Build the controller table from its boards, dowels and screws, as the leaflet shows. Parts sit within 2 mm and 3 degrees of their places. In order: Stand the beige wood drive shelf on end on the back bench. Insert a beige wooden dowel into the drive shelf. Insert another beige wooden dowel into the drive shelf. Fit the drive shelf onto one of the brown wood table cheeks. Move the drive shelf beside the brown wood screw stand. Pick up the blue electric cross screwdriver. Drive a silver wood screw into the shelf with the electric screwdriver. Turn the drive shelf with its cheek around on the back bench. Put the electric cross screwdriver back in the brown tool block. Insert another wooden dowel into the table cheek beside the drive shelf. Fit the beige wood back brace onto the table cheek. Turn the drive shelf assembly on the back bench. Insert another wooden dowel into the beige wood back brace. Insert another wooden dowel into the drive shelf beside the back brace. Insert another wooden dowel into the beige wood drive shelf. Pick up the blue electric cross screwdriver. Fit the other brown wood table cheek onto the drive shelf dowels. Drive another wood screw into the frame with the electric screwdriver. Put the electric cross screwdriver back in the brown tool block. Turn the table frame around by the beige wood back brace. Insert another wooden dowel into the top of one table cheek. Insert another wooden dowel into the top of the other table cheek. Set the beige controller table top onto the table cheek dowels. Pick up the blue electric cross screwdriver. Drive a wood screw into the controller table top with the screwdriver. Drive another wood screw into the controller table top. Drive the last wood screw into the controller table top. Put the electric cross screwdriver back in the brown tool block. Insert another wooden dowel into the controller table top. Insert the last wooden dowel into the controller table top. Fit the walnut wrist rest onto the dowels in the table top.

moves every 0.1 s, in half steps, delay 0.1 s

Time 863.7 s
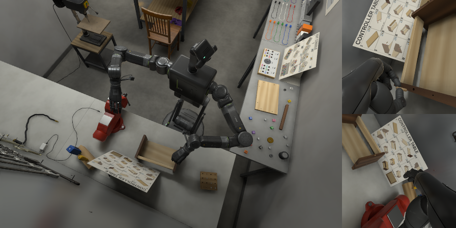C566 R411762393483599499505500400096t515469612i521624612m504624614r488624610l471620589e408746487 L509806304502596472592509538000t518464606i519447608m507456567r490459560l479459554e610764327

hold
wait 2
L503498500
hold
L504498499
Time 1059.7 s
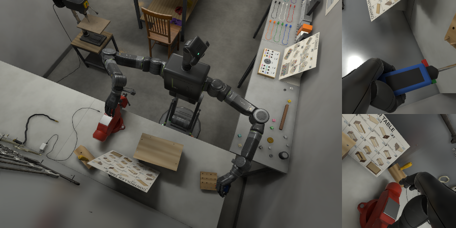C566 R407761382484598508458500409096t515488623i521605624m504606625r487607621l472604602e392735469 L576790251497553415600502498008t512467623i521437625m505452623r488444622l472445609e635749358

hold
hold
L496496504
L494496503
hold
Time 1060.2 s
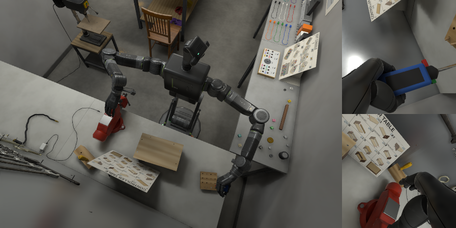C566 R407761382484598507458500409096t515488623i521605624m504606625r487607621l472604602e392735469 L576789251497552415600502498008t512467623i521437625m505452623r488445621l472445609e635749358

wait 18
Lt497488497i499508498r500503499
hold
hold
hold
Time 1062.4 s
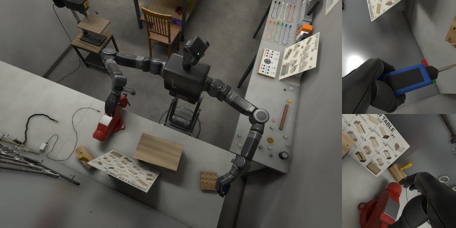C566 R407761382484598507458500409096t515488623i521605624m504606625r487607621l472604602e392735469 L575789251497552415600502498008t512468623i520437624m505452623r488445621l472445609e635749358

hold
hold
L500504506499500501500
L501512504494500503500
L500512503
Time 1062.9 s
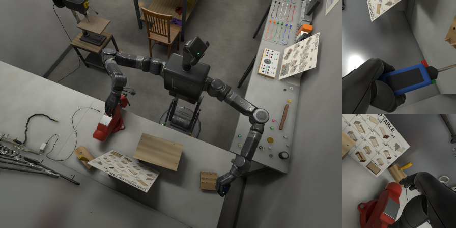C566 R407761382484598507458500409096t515488623i521605624m504606625r487607621l472604602e392735469 L575791251497552414600502498008t511468623i520437624m505452623r488445621l472445609e635749358

L499508499
L497504500
L499508501
Lt499487496
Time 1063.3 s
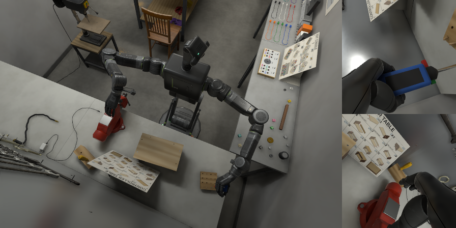C566 R407761382484598507458500409096t515488623i521605624m504606625r487607621l472604602e392735469 L575792251497550413600503498008t511468623i520437624m505452623r488445621l472445609e635751358

L500506503
hold
hold
hold
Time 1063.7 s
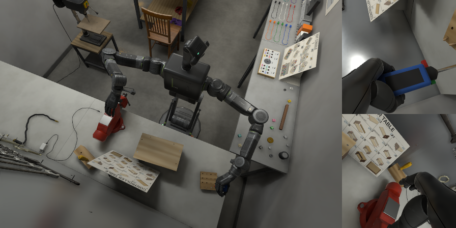C566 R407761382484599507458500409096t515488623i521605624m504606625r487607621l472604602e392735469 L575792251497550413600503498008t511467623i520437624m505452623r488445621l472445609e635751358

hold
Lt501488497
hold
hold
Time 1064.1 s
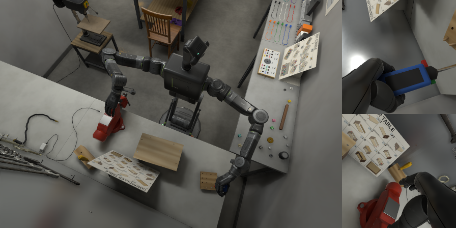C566 R407761382484599507458500409096t515488623i521605624m504606625r487607621l472604602e392735469 L575792251497550414600503498008t511467623i520437624m505452623r488445621l472445609e635751358

hold
hold
hold
hold
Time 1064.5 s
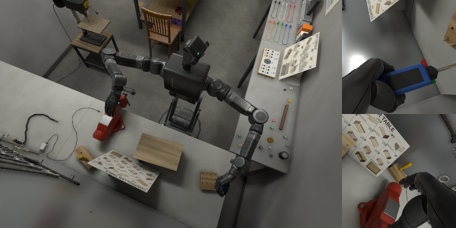C566 R407761382484599507458500409096t515488623i521605624m504606625r487607621l472604602e392735469 L575792251497550414600503498008t512467623i520437624m505452623r488446621l472445609e635751358

hold
hold
hold
hold
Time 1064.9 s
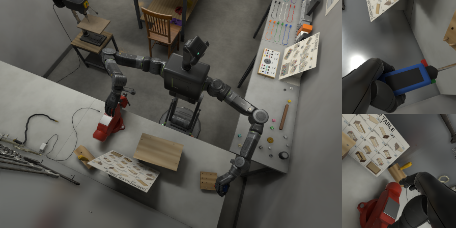C566 R407761382484599507458500409096t515488623i521605624m504606625r487607621l472604602e392735469 L575792251497550414600504498008t512467623i520437624m505452623r488446621l472445609e635751358

hold
hold
hold
hold
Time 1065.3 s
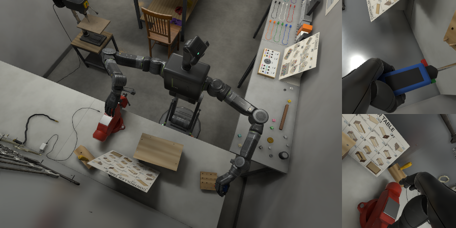C566 R407761382484599507458500409096t515488623i521605624m504606625r487607621l472604602e392735469 L575792251497550414600504498008t512467623i520437624m505452623r488446621l472445609e635751358

hold
hold
hold
hold
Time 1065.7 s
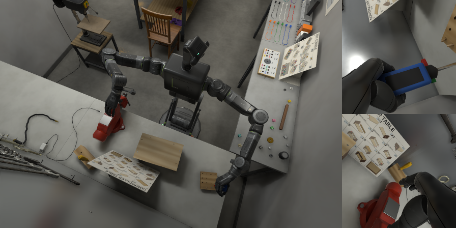C566 R407761382484598507458500409096t515488623i521605624m504606625r487607621l472604602e392735469 L575794251497551414600503498008t513467623i520437624m505452623r488446621l472445609e635751358

hold
Lt498488497
hold
hold
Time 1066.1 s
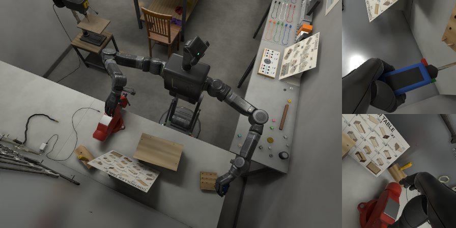C566 R407761382484598507458500409096t515488623i521605624m504606625r487607621l472604602e392735469 L575794251497550414600503498008t513467623i520437625m505452623r488446621l472445609e635751358

hold
hold
L500494503
L500476503t497488496
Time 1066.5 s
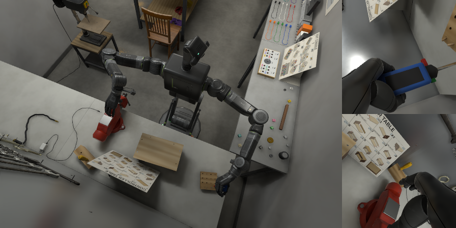C566 R407761382484598507458500409096t515488623i521605624m504606625r487607621l472604602e392735469 L575794251497550414600503498008t513467623i520436625m505452623r488446621l472445609e635751358

L499458501
L496444504500502500500
L488440511500506500500
L468432525500516500500
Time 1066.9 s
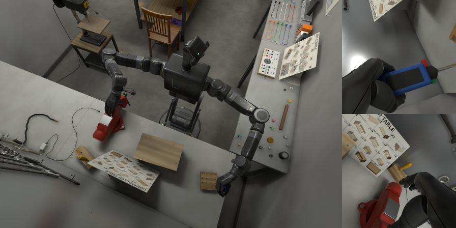C566 R407761382484598508458500409096t515488623i521605624m504606625r487607621l472604602e392735469 L575786251496550414600503497008t512467623i520437624m505452623r488446621l472445609e635749359

L448430538501526501500
L429434548500530503500
L419442552499528501500e492484494
L409448556500526500500e488482487
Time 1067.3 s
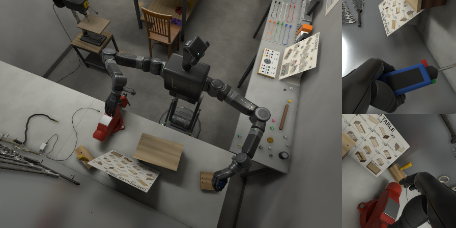C566 R407761382484598508458500409096t515488623i521605624m504606625r487607621l472604602e392735469 L563772259480549415598504480008t512467623i520437624m505452623r488446621l472445609e636747359

L408454557501524501500e485480487
L408462557501522501500
L405464557499520501500
L404466558500520500500
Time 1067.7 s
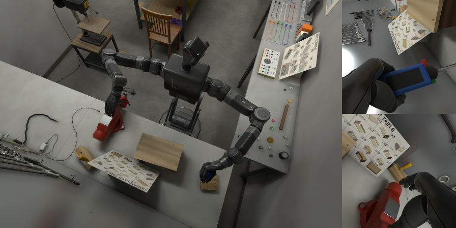C566 R407761382485599508458500409096t515488623i521605624m504606625r487607621l472604602e392735469 L543764270466549420593505464008t512467623i520437624m505452623r488446621l472445609e633744356

L405468560500520500500
L405470560501518501500e467476474
L406474558501518501500e463474472
L405474560499518501500e460476472
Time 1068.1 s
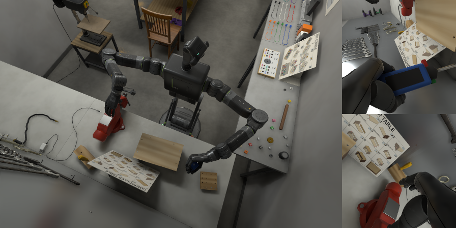C566 R407761382484598507458500409096t515488623i521605624m504606625r487607621l472604602e392735469 L523758282456549425587505452008t512467623i520437624m505452623r488446621l472445609e627740351

L404476561499518501500e457478472
L406478561500516500500e451474472
L406476561500518500500e446470472
L405480563500518500500e441470473
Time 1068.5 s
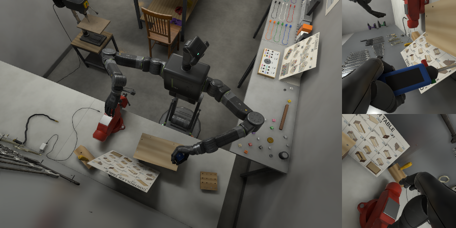C566 R407761382484599507458500409096t515488623i521605624m504606625r487607621l472604602e392735469 L502754294447548431581505441008t512467623i520437624m505452623r488446621l472445609e618735345

L406480564500516500500e434470474
L406482564500516500500e431470477
L409484564500516500500e428472480
L408484565500516500500e424476481
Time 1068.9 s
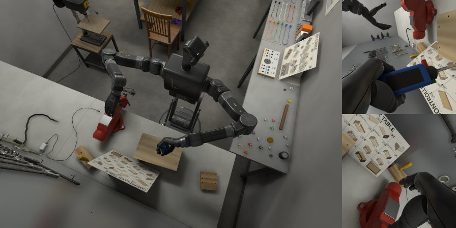C566 R407761382485599508458500409096t515488623i521605624m504606625r487607621l472604602e392735469 L481751307439548438573505432008t512467623i520437624m505452623r488446621l472445609e604728339

L409488564500516500500e421480484
L409490567500518500500e415482486
L412494567500518500500e417488491
L412498567499518499500
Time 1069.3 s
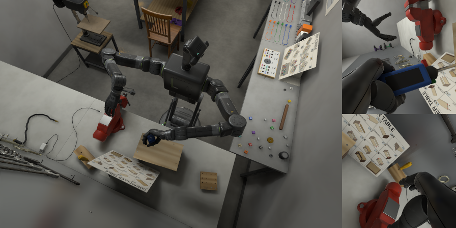C566 R407761382485599507458500409096t515488623i521605624m504606625r487607621l472604602e392735469 L461749321432549446564504423008t512467623i520437624m505452623r488446621l472445609e588724336

L415506567500518497500
L420518564501520499500
L429528556501520499500e424534495
L454532538500514500500
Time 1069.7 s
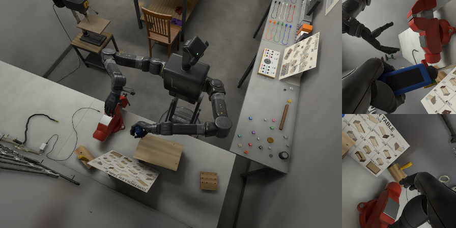C566 R407761382485599507458500409096t515488623i521605624m504606625r487607621l472604602e392735469 L442752334426550456553503415008t512467623i520437624m505452623r488446621l472445609e569726334

L477528522500508500500
L497516508
hold
L504496502
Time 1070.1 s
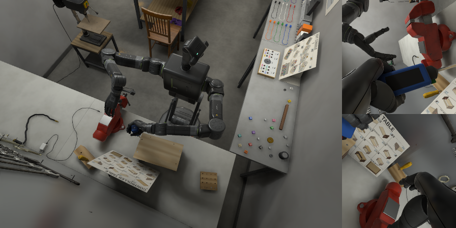C566 R407761382485599507458500409096t515488623i521605624m504606625r487607621l472604602e392735469 L437758338424550460549503413008t512467623i520437624m505452623r488446621l472445609e561731334

hold
hold
hold
L506496500
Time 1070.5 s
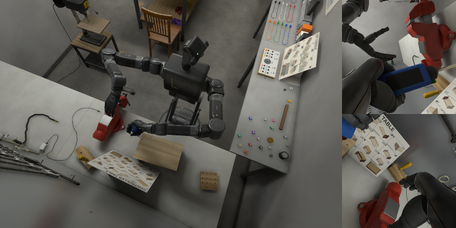C566 R407761382485599507458500409096t515488623i521605624m504606625r487607621l472604602e392735469 L437758338424550459549503413008t512467623i520437624m505452623r488446621l472445609e561731334

L508496500
L508496500
hold
hold
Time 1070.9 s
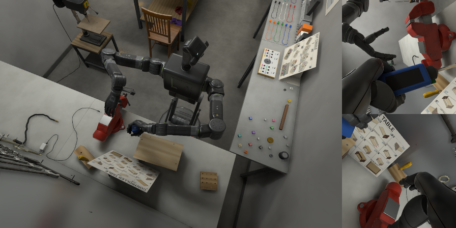C566 R407761382485599507458500409096t515488623i521605624m504606625r487607621l472604602e392735469 L437758338424550459549503413008t512467623i520437624m505452623r488446621l472445609e562731333

hold
hold
hold
hold
hold
hold
hold
hold
hold
hold
hold
hold
hold
hold
hold
hold
hold
hold
hold
Lt499489497
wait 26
L507494502
L514480498500498500500
L524466491500494500500
L550462477501488501500e547462505
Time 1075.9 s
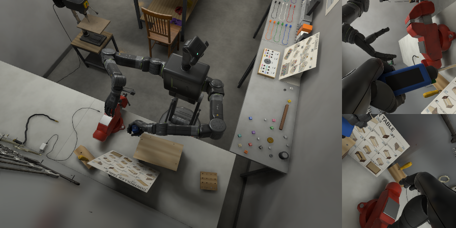C566 R407761382485599507458500409096t515488623i521605624m504606625r487607621l472604602e392735469 L438757338424550459549503413008t512467623i520437624m505452623r488446621l472445609e563730333

L577468462501482501500e575462506
L596478453501480501500e590470508
L602492450501482501500e596482511
L600502449501482501500e592494512
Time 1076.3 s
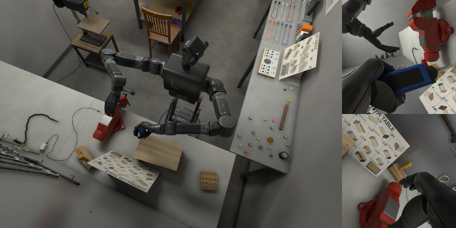C566 R407761382485599507458500409096t515488623i521605624m504606625r487607621l472604602e392735469 L452751330428549451559504419008t512467623i520437624m505452623r488446621l472445609e577723335

L598508446501482501500e589504515
L598510446501482501500e587514516
L598514446501482499500e584520519
L598516446501484499500e581524522
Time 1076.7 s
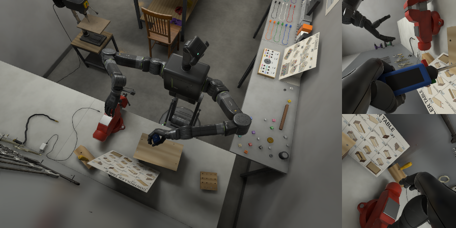C566 R407761382485599507458500409096t515488623i521605624m504606625r487607621l472604602e392735469 L473753319434548442568506427008t512467623i520437624m505452623r488446621l472445609e597724338

L598518446501484499500
L598518446501482499500
L596518445501482499500
L595518443501482499500e563534531
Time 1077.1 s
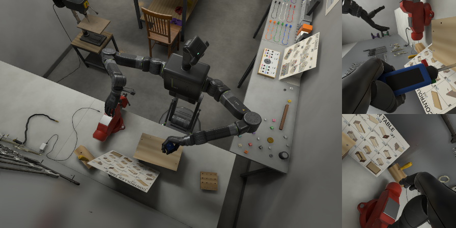C566 R407761382485599507458500409096t515488623i521605624m504606625r487607621l472604602e392735469 L493757307442549435577506436008t512467623i520437624m505452623r488446621l472445609e613730343

L595520443501484499500e556530533
L594520442501482499500e550526532
L594522442501482499500e543526531
L594522442500482497500e540526531
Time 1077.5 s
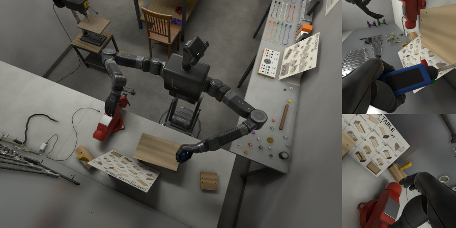C566 R407761382485599507458500409096t515488623i521605624m504606625r487607621l472604602e392735469 L513762295451550429584507446008t512467623i520437624m505452623r488446621l472445609e625737350

L591522442500482497500e536526529
L591520439500480500500e532520528
L589522440501480499500e526516525
L591522439500480497500e519512520
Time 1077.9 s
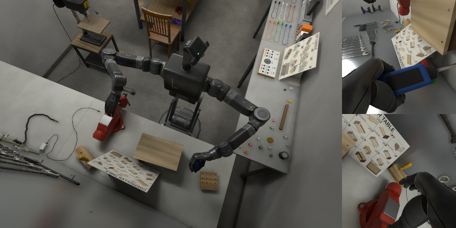C566 R407761382484599507458500409096t515488623i521605624m504606625r487607621l472604602e392735469 L533767282461550423591506458008t512467623i520437624m505452623r488446621l472445609e633743356

L586526440500480497500e515512516
L588526439500478497500e511510512
L584528440500478497500e507508507
L584534437500476497500e503506503
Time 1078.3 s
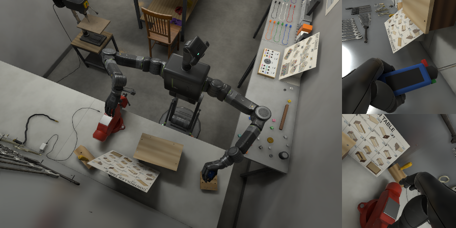C566 R407761382484599507458500409096t515488623i521605624m504606625r487607621l472604602e392735469 L552773269473551418596505472008t512467623i520437624m505452623r488446621l472445609e636745360

L579538438500474497500
L569544445499474496500
L558550453499476496500
L539546468500482497500
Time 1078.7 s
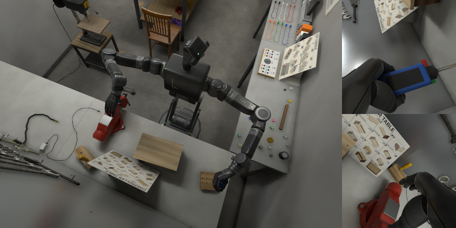C566 R407761382484598507458500409096t515488623i521605624m504606625r487607621l472604602e392735469 L570781256489551414599503489008t512467623i520437624m505452623r488446621l472445609e636747360

L517534483499490499500
L504518496
L500504503500498500500
L500496503
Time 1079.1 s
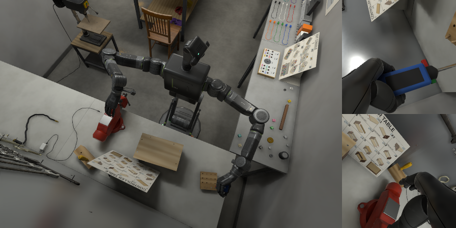C566 R407761382484598508458500409096t515488623i521605624m504606625r487607621l472604602e392735469 L576790250497550413600502498008t512467623i520437624m505452623r488446621l472445609e635750358

hold
hold
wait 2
L496494504
L493494504
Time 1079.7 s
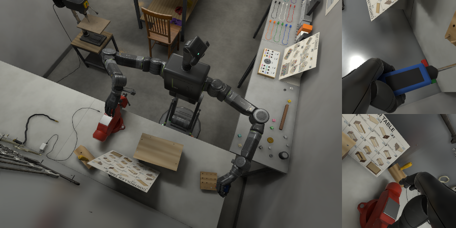C566 R407761382484598508458500409096t515488623i521605624m504606625r487607621l472604602e392735469 L576790251498550414600502498008t512467623i520437624m505452623r488446621l472445609e635749358

hold
hold
L500496503
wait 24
L501504504
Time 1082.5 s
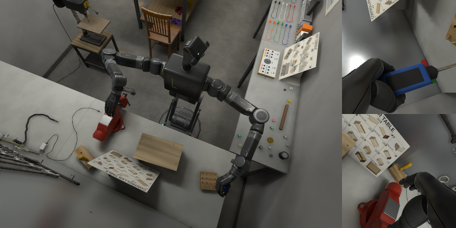C566 R407761382484598507458500409096t515488623i521605624m504606625r487607621l472604602e392735469 L575790251497550414600502498008t512467623i520437624m505452623r488446621l472445609e635749358

L504510504
L503512503
L500508500
L497506500
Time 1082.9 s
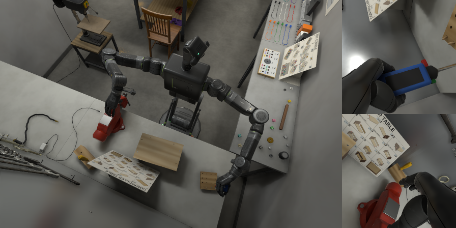C566 R407761382484598507458500409096t515488623i521605624m504606625r487607621l472604602e392735469 L576792251498550413600502498008t512467623i520437624m505452623r488446621l472445609e635750358

L499506501
L499506501t500489498
hold
hold
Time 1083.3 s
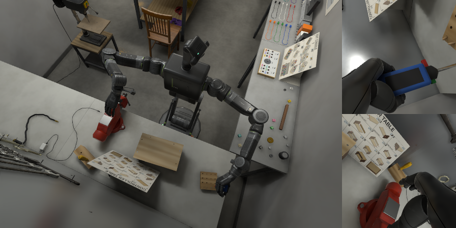C566 R407761382484599507458500409096t515488623i521605624m504606625r487607621l472604602e392735469 L576793251497550414600502498008t511468623i520437624m505452623r488446621l472445609e635751358

hold
L500502503
hold
hold
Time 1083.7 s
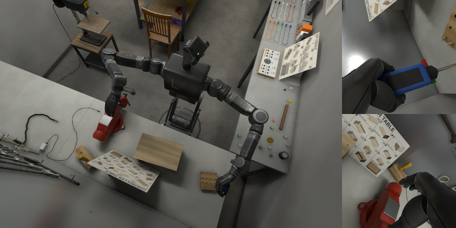C566 R407761382484599507458500409096t515488623i521605624m504606625r487607621l472604602e392735469 L576793251497550414600502498008t512468623i520437624m505452623r488446621l472445609e635751358

hold
hold
hold
hold
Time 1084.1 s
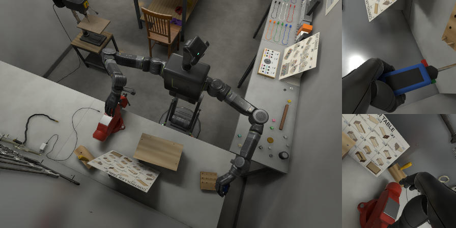C566 R407761382484599507458500409096t515488623i521605624m504606625r487607621l472604602e392735469 L576793251498550414600502498008t512468623i520437624m505452623r488446621l472445609e635751358

hold
hold
hold
hold
